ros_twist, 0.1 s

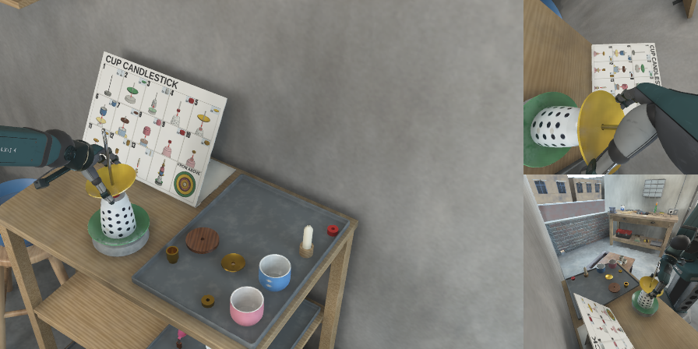R 456 367 181, 45 -11 -88, 25 97 0, 96, tips 16 -16 120, 21 111 121, 4 108 125. Base. Camera 332 -766 1121, 31 70 -64, 92 -38 3

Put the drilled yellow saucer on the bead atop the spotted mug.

twist: {linear: {x: -0.001, y: -0.001, z: -0.029}, angular: {x: 0.00, y: 0.00, z: 0.00}}
gripper: {position: 0.096}
thumb: {thumb_x: 0.000, thumb_y: 0.000, thumb_z: 0.000}
index: {index_x: 0.000, index_y: 0.000, index_z: 0.000}
middle: {middle_x: 0.000, middle_y: 0.000, middle_z: 0.000}
cmd_vel: {linear: {x: 0.000, y: 0.000}, angular: {z: 0.00}}
